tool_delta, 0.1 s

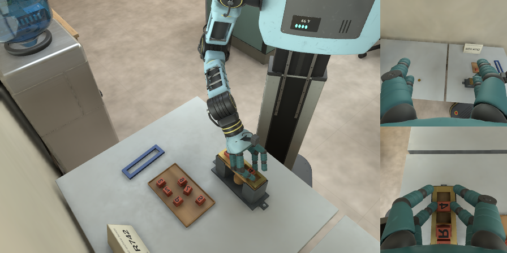R 147 750 470, 41 76 -51, -78 0 -63, 32, tips 19 -24 131, 19 24 131, -19 19 132, -19 -19 132. L 385 328 329, -59 61 -53, -68 -1 74, 112, tips 19 66 131, 19 -66 131, -19 -66 131, -19 66 131. Base. Camera 882, -4 75 66, 100 6 0

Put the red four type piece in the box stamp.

R500500500500500500499t500501500i500499500m500502500r500498500 L500500500500500500500 B500500500
